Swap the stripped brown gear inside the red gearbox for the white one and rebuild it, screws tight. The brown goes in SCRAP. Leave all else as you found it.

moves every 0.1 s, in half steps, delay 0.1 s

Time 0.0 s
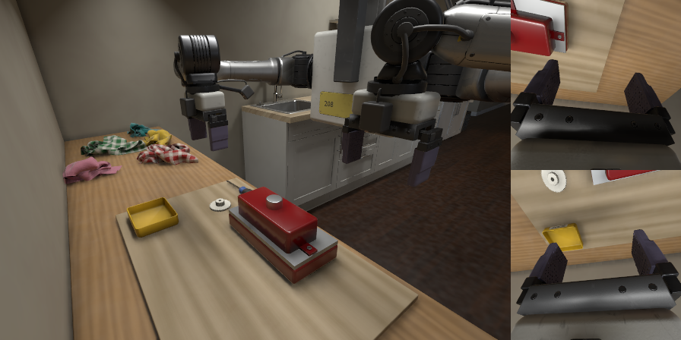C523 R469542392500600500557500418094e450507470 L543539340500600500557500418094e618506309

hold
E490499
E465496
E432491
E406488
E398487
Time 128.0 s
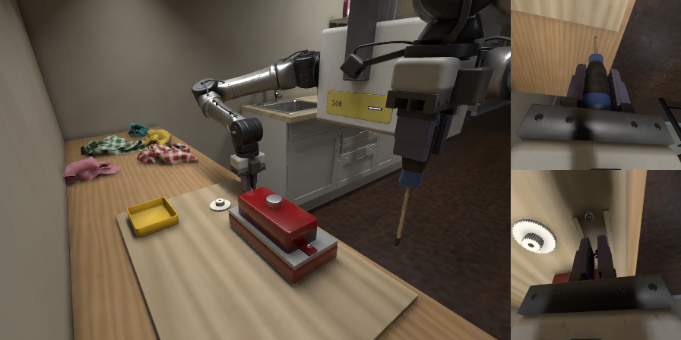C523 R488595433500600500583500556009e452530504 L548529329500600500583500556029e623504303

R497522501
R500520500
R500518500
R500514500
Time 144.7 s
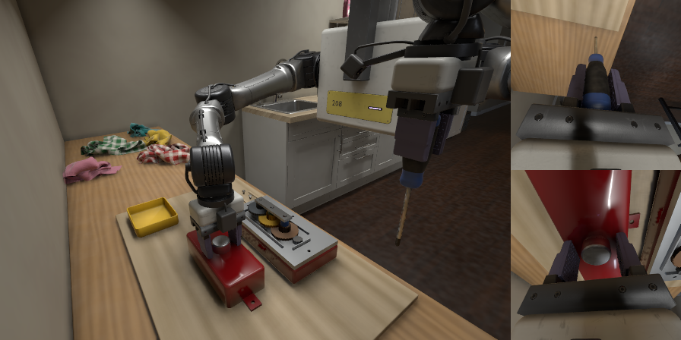C523 R476587358500600500582500557054e468528438 L548529329500600500583500556029e623504303

R504448502500500500486
R515446510
R527450522
R546464537e480478528
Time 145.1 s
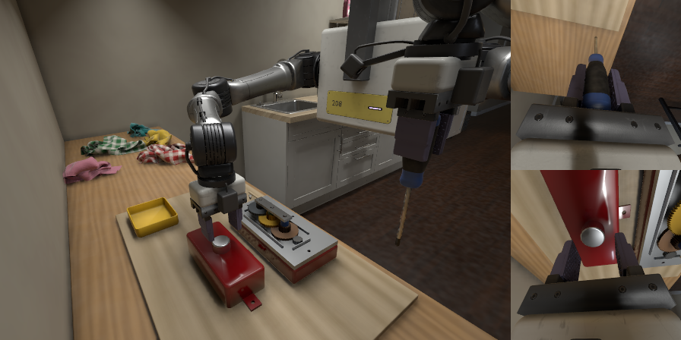C523 R479576360499600500582501557042e465523440 L548529329500600500583500556029e623504303

R562478548e480484528
R572488556
R576494560
R576494558
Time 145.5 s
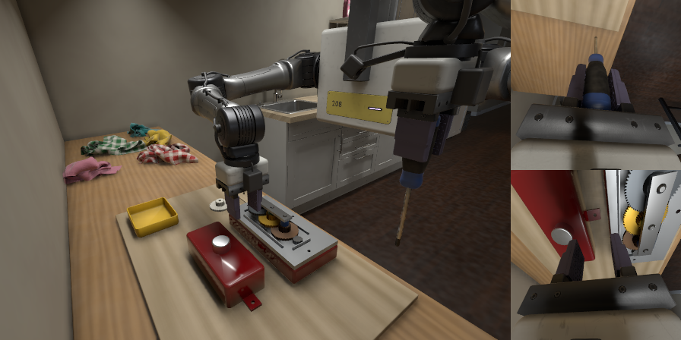C523 R492573371499600500582501557040e461521446 L548529329500600500583500556029e623504303

R568496551
R552496538
R534498526
R516500513
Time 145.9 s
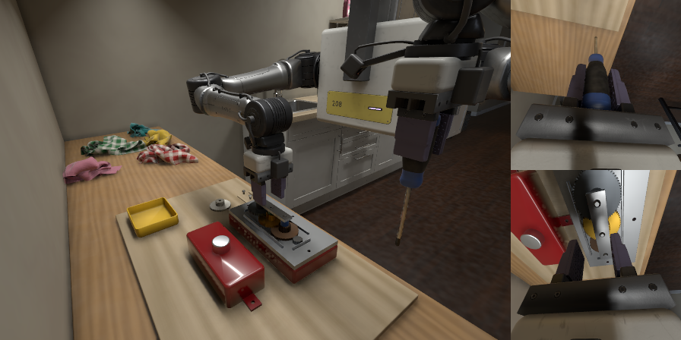C523 R503572379499600500582501557040e460522448 L548529329500600500583500556029e623504303

hold
hold
hold
R501506498
R501514498
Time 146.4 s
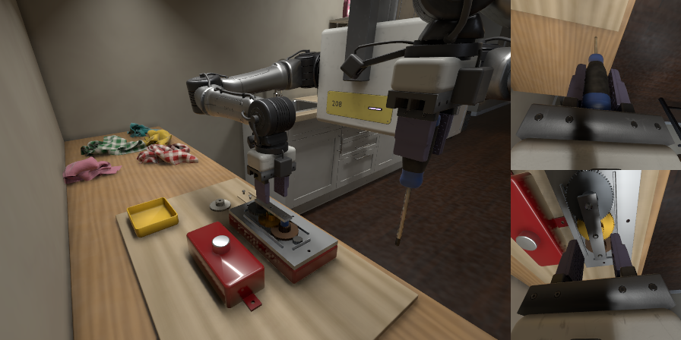C523 R504572380500600500582500557040e460522448 L548529329500600500583500556029e623504303

R500522500
R500528500
R498528499
R500526500
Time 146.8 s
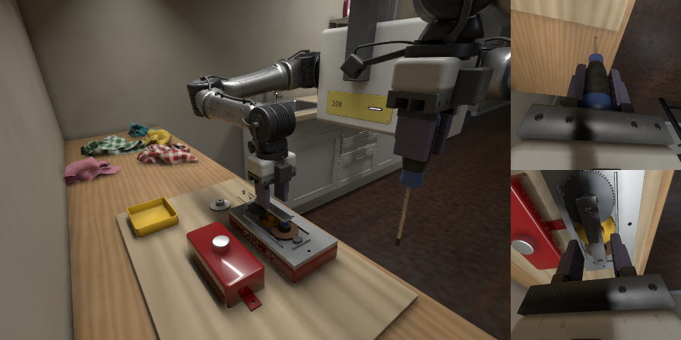C523 R504577380500600500582500557040e461525448 L548529329500600500583500556029e623504303

R500518500
R500510500
R498504499
hold
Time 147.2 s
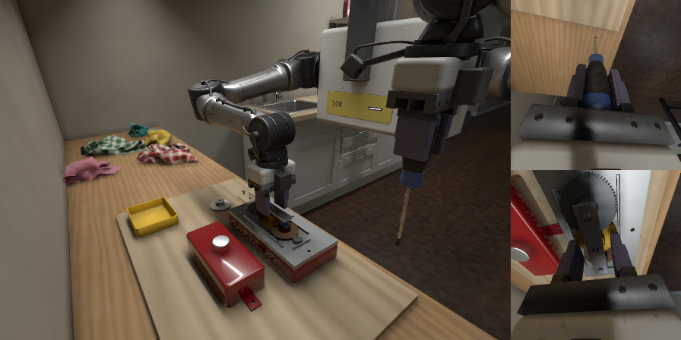C523 R504580379500600500582500557040e461527449 L548529329500600500583500556029e623504303

hold
R500500500500500500460
hold
hold
hold
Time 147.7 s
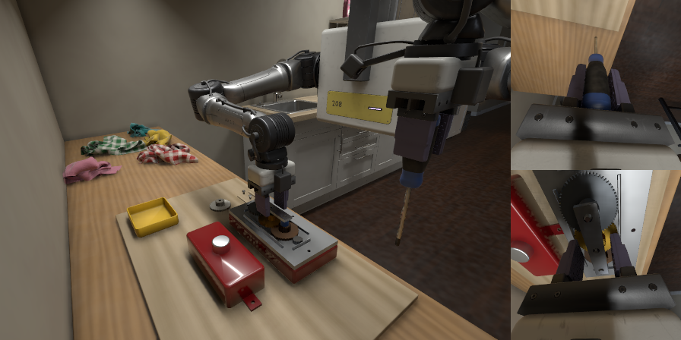C523 R504580379500600500582500557030e461527449 L548529329500600500583500556029e623504303

hold
hold
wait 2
R500494500
R500486500
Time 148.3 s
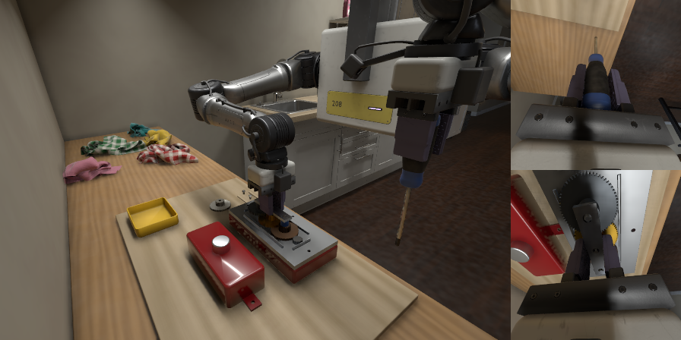C523 R504580379500600500582500557022e461527449 L548529329500600500583500556029e623504303

R500476500e496476498
R499470502e496474500
R490470506e493482508
R479478513e488490521
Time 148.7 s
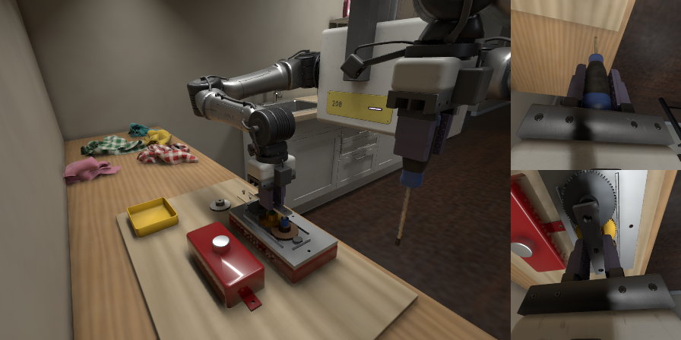C523 R504575380500600500582500557021e460523449 L548529329500600500583500556029e623504303

R456486530e479488543
R435494544
R416500557
R410504560
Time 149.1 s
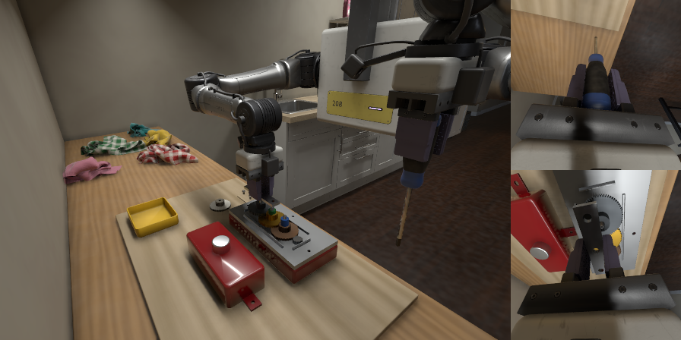C523 R493573386500600500582500557021e455521461 L548529329500600500583500556029e623504303

R407512561
R410520560
R413532559
R414542557
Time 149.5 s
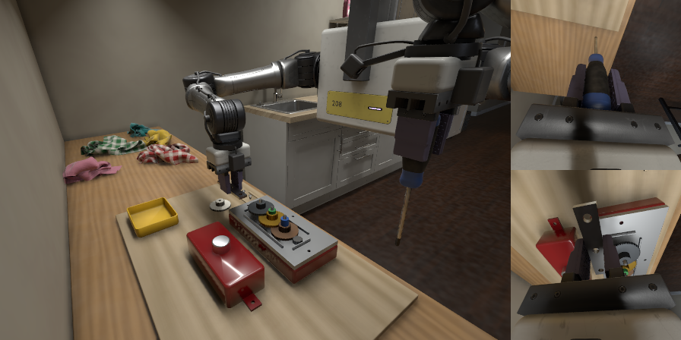C523 R475576399500600500582500557021e451522479 L548529329500600500583500556029e623504303

R414548556e495508571
R416548557
R417548555
R424550551
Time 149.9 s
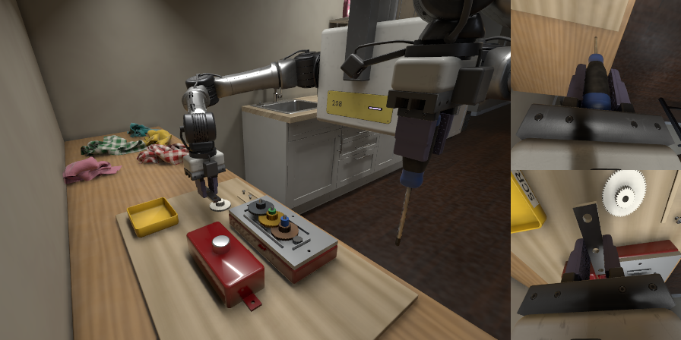C523 R457585410500600500582500557021e450525492 L548529329500600500583500556029e623504303

R438554541
R457554529
R476550514
R490542506
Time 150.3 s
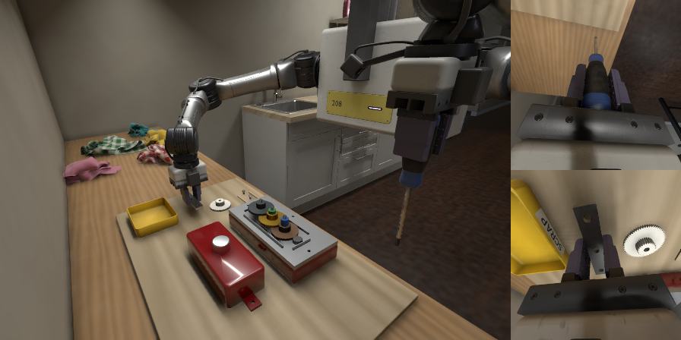C523 R445597418500600500582500557021e451529497 L548529329500600500583500556029e623504303

R500528500
R501516498500500500513
hold
hold
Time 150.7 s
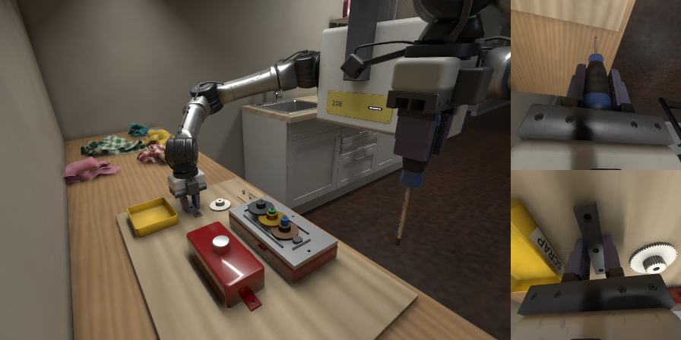C523 R445602418500600500582500557022e452531496 L548529329500600500583500556029e623504303

R500500500
hold
hold
R500498500
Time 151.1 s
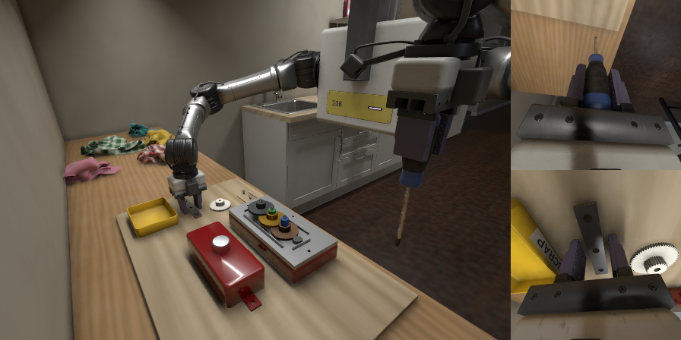C523 R445602418500600500582500557034e452532496 L548529329500600500583500556029e623504303

R500492500
R500482500
R504466497e496480500
R511454492500500500507e495474502
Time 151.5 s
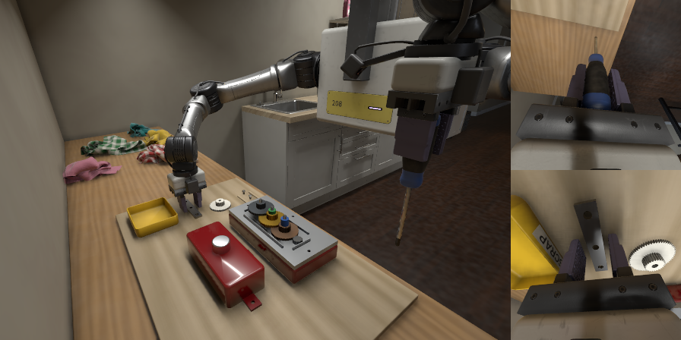C523 R445598418500600500582500557034e451530497 L548529329500600500583500556029e623504303

R528450483e495476493
R547454473e495480484
R567456462
R580462455
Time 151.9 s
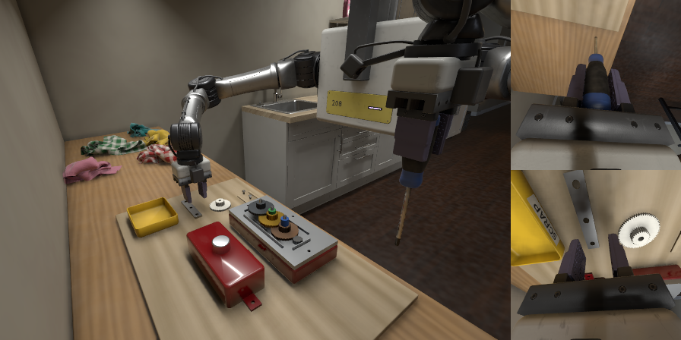C523 R454589413500600500582500557042e450525493 L548529329500600500583500556029e623504303

R584462451
R585464449
R584462451
R586464452
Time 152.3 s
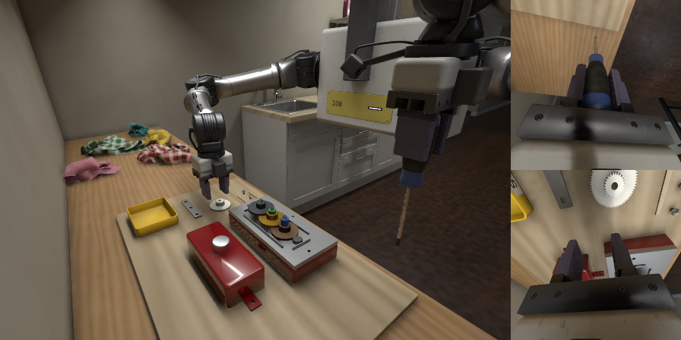C523 R471581403500600500582500557041e451524482 L548529329500600500583500556029e623504303

R586464452e508484427
R586468452
R581474453
R573484458
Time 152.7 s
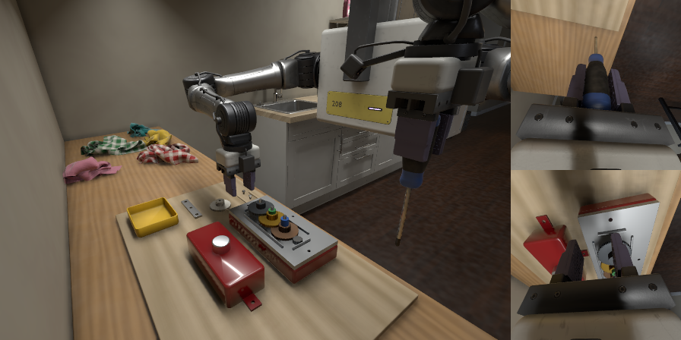C523 R489574394500600500582500557041e453522467 L548529329500600500583500556029e623505303

R557492467
R537498479
R516500491
hold
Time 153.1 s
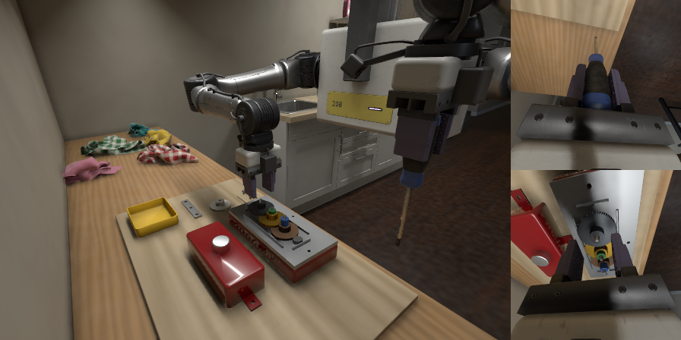C523 R498573389500600500582500557041e456522459 L548529329500600500583500556029e623505303

hold
R498508499
R498516499
R500526500
R500532500
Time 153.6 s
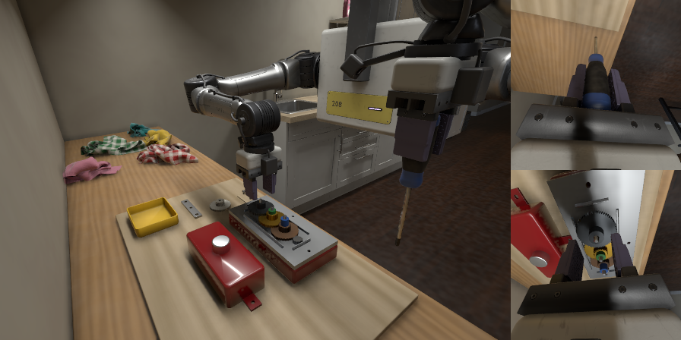C523 R497576389500600500582500557041e456524459 L548529329500600500583500556029e623505303

R500534500
R500530500
R500522500
R500512500
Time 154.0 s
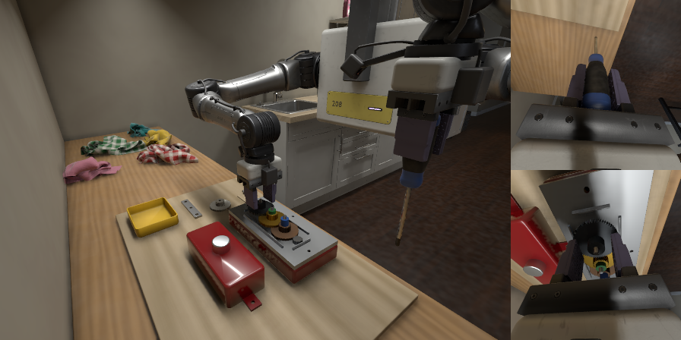C523 R497582389500600500582500557041e456528459 L548529329500600500583500556029e623505303

R500506500
hold
R500500500500500500460
R500498500500500500460
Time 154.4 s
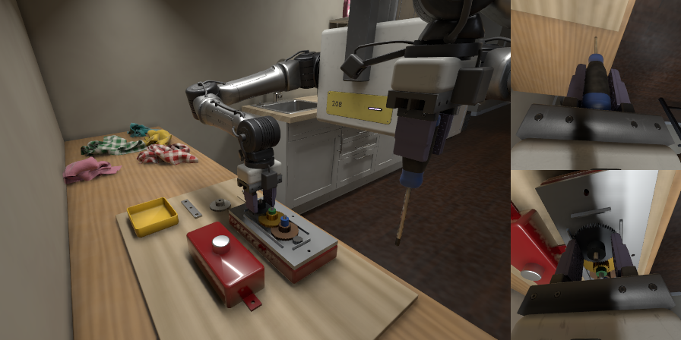C523 R497583389500600500582500557041e457528459 L548529329500600500583500556029e623505303

R500498500500500500460
R500500500500500500460
hold
hold
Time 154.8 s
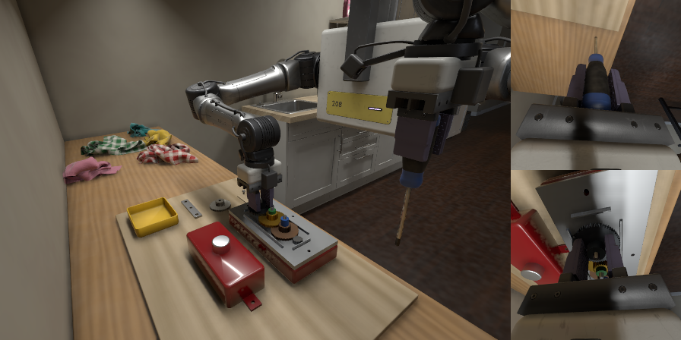C523 R497583389500600500582500557024e457528459 L548529329500600500583500556029e623505303

hold
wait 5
R500492500
R500482500
R500468500
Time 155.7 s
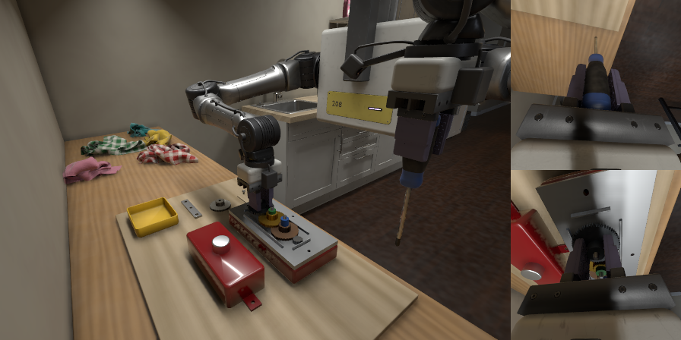C523 R498582389500600500582500557023e456527459 L548529329500600500583500556029e623505303

R498460499
R498458499
R498462504
R493472517
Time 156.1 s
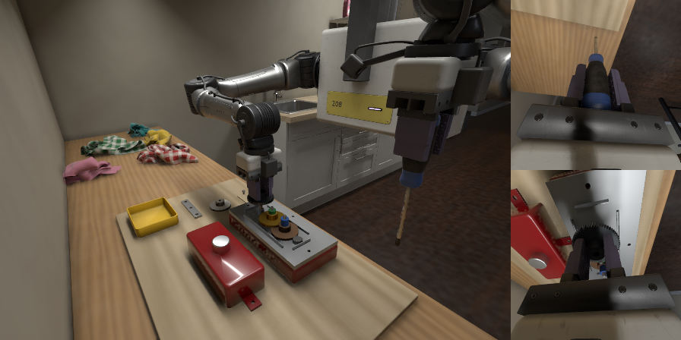C523 R497574389500600500582500557023e456523459 L548529329500600500583500556029e623505303

R482482536
R471496561e479490566
R459510582e477496590
R455524594e480504606
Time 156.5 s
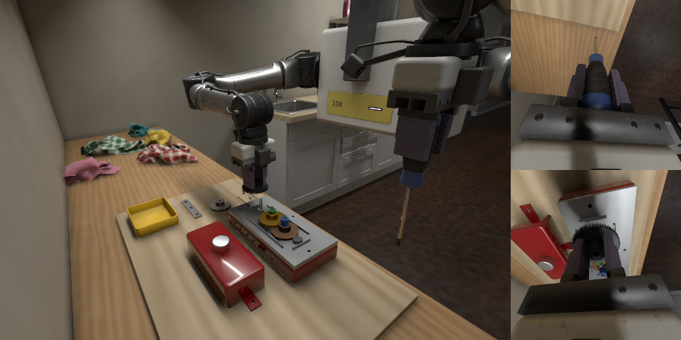C523 R492572400500600500582500557023e452521471 L548529329500600500583500556029e623504303

R456532597e486512611
R456536597e494508611
R454540596
R454538596
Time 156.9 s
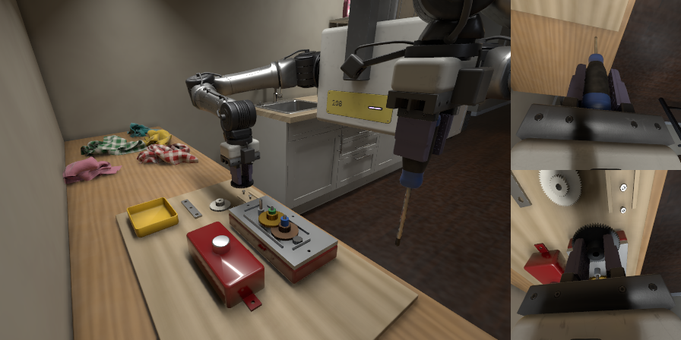C523 R482580420500600500582500557023e450523494 L548529329500600500583500556029e623504303

R454538596
R457540595
R458540589
R465546572
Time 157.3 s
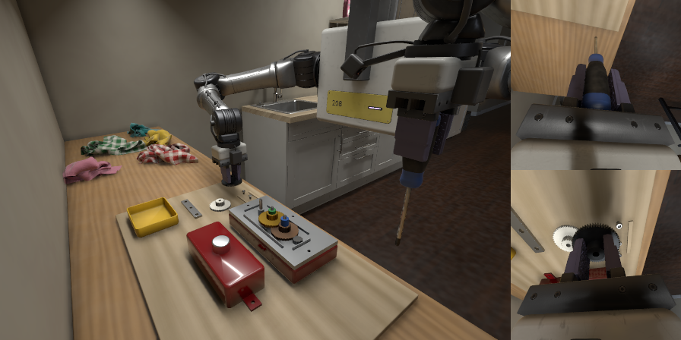C523 R473588439500600500582500557023e454525517 L548529329500600500583500556029e623504303

R475550550
R486548525
R495540509
R499528502e498504495
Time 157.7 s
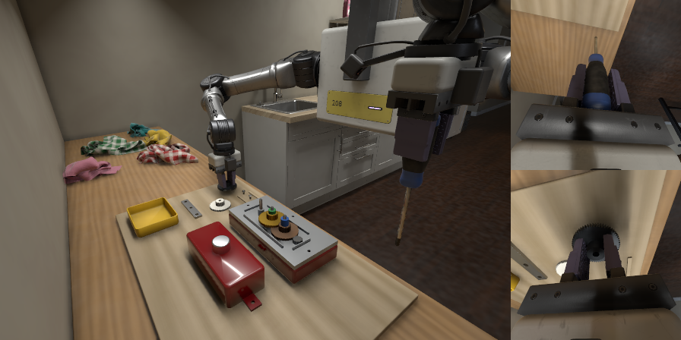C523 R470598446500600500582500557023e456528523 L548529329500600500583500556029e623504303

R500516500500500500513e498502495
Re499500497
hold
hold
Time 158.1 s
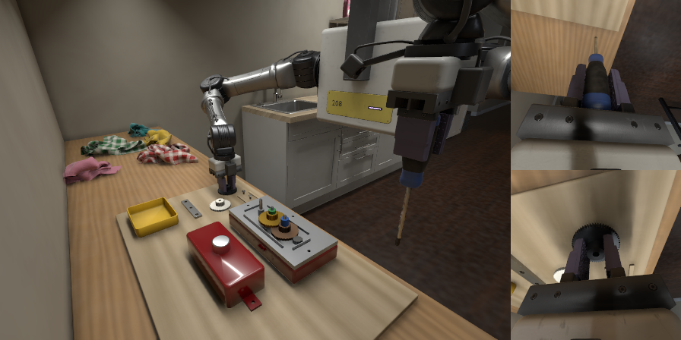C523 R470600446500600500582500557023e456528522 L548529329500600500583500556029e623504303

hold
hold
hold
R500492500
R501482498
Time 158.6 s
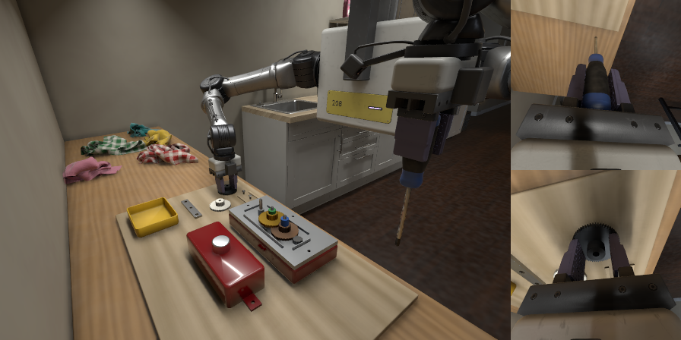C523 R470600446500600500582500557036e456528523 L548529329500600500583500556029e623504303

R505468491
R510458478
R521456457
R530458437
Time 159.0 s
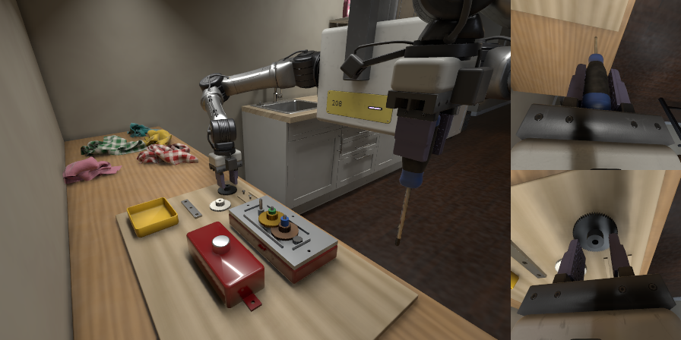C523 R471593443500600500583500557036e455526519 L548529329500600500583500556029e623504303

R538462423
R543464414e479496402
R545466411e483494395
R545466411e489492391
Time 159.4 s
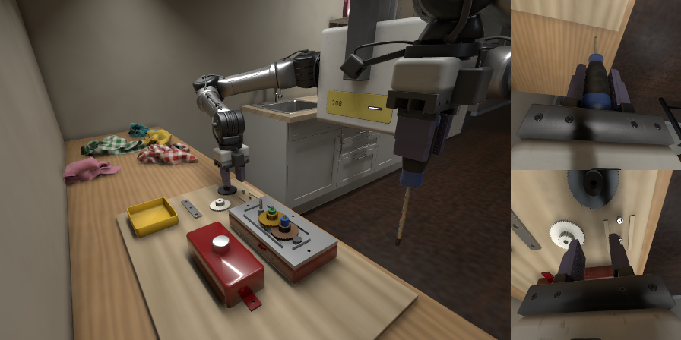C523 R479585427500600500582500557036e451525500 L548529329500600500583500556029e623504303

R545466411
R545466411
R545466411
R546468409
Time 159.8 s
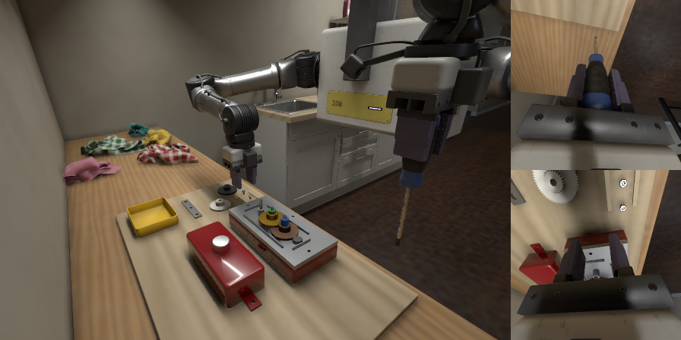C523 R489578409500600500583500557036e451524478 L548529329500600500583500556029e623504303

R546474409
R546482409
R543490414
R541496422
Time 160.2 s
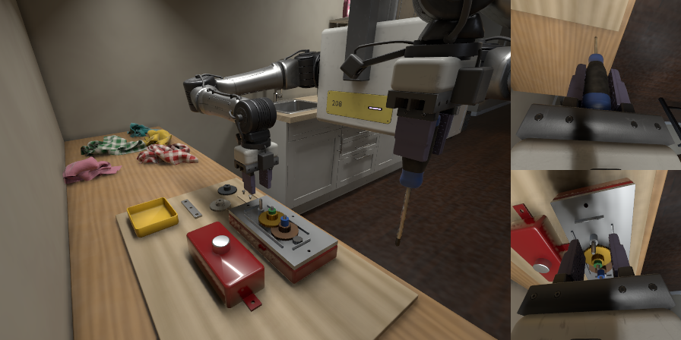C523 R498573391500600500582500557036e456523458 L548529329500600500583500556029e623504303

R530502441
R519502462e516494463
R507502483e508492482
R503500495e504498493
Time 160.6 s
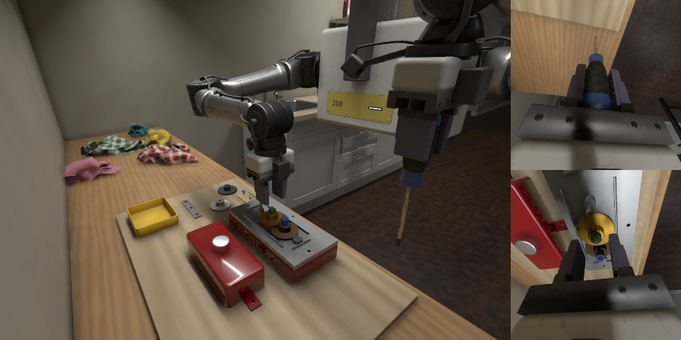C523 R504574380500600500582500557036e460523448 L548529329500600500583500556029e623504303

hold
R500500500
hold
R500506500
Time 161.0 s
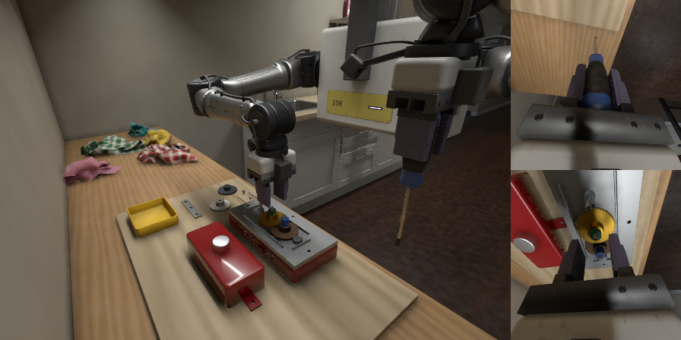C523 R504574379500600500582500557036e460523448 L548529329500600500583500556029e623504303

R500512500
R500522500
R500528500
R500530500
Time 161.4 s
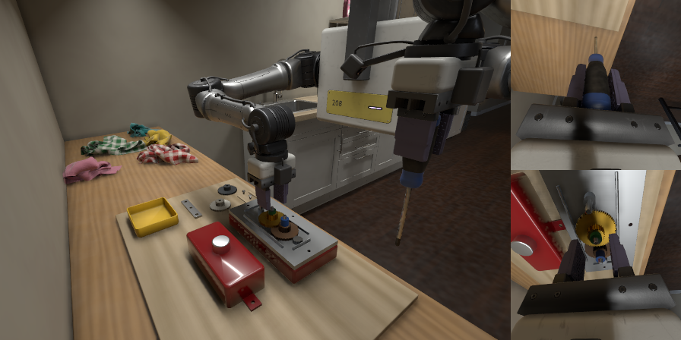C523 R504578379500600500582500557036e461526449 L548529329500600500583500556029e623504303

R500526500
R500518500
R500510500
hold
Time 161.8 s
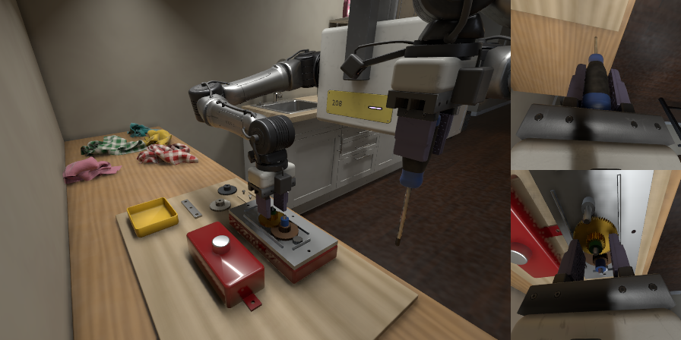C523 R504581379500600500582500557036e461528449 L548529329500600500583500556029e623504303

hold
R500500500500500500464
hold
hold
hold
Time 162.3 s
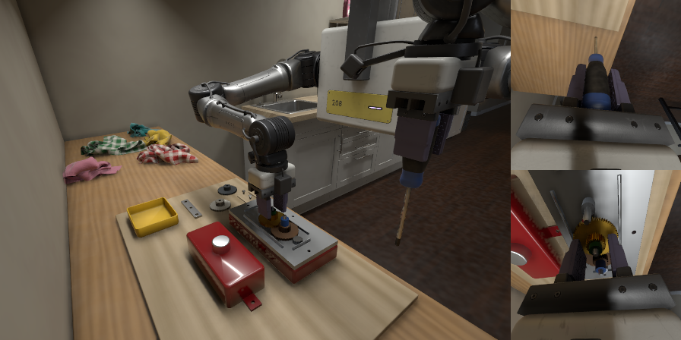C523 R504582379500600500582500557025e461528449 L548529329500600500583500556029e623504303

hold
hold
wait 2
R500494500
R500486500
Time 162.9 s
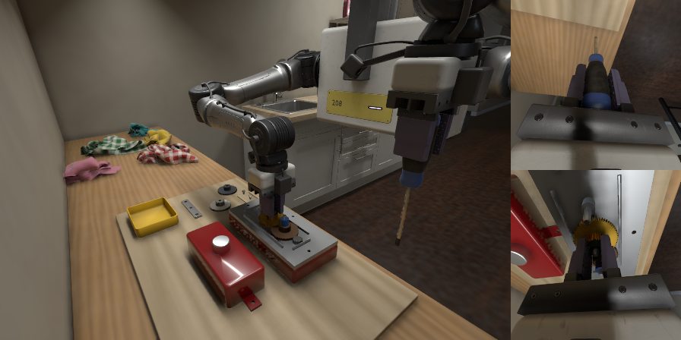C523 R504582379500600500582500557017e461528449 L548529329500600500583500556029e623504303

R498474499
R498470499
R496470503
R492474510
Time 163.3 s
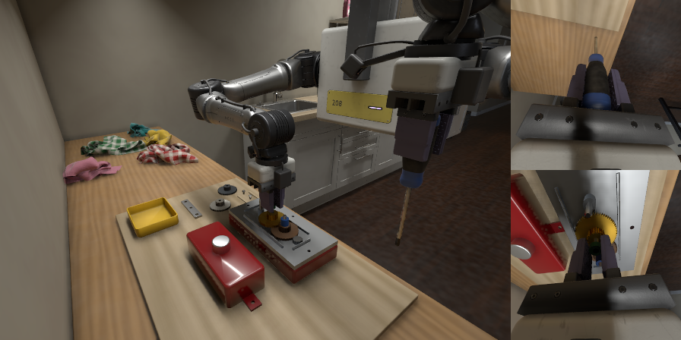C523 R504577379500600500582500557017e461525449 L548529329500600500583500556029e623504303

R477480521
R459488537
R440496554
R429504566e469488581
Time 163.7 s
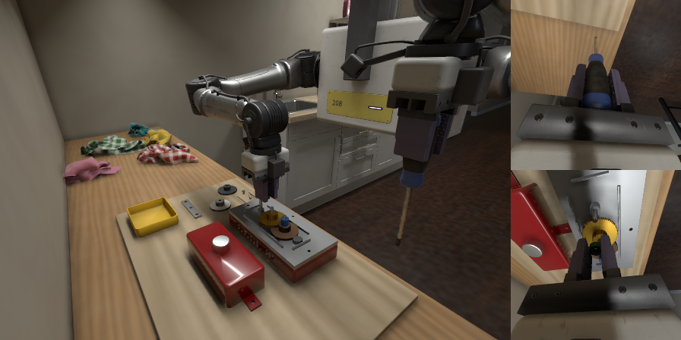C523 R498573385500600500582500557017e456523458 L548529329500600500583500556029e623504303

R426516569e471494589
R428526568
R437542561
R443554553
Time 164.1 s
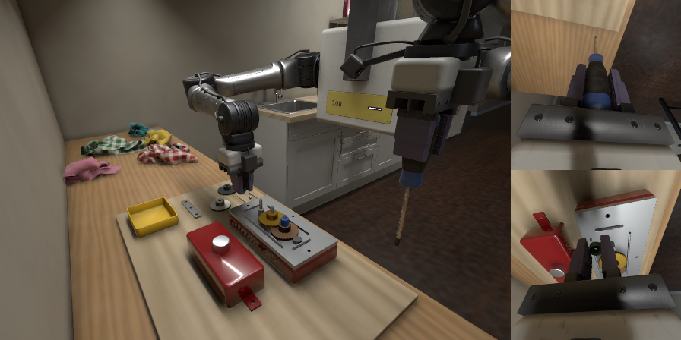C523 R483577399500600500582500557017e451524476 L548529329500600500583500556029e623504303

R458564539
R473570524
R488572509
R496568503
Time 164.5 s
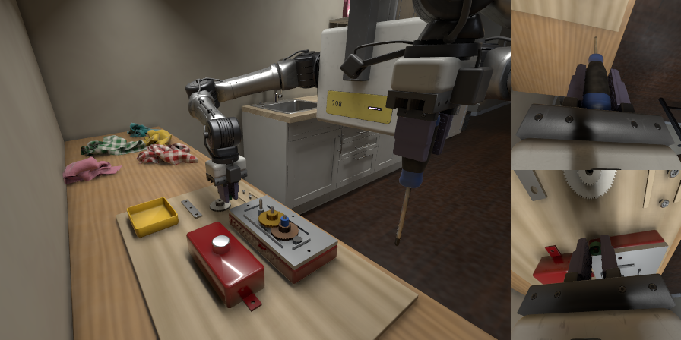C523 R475590406500600500582500557017e452530483 L548529329500600500583500556029e623504303

R500554500
R500540500
R500526500
R500514500500500500513
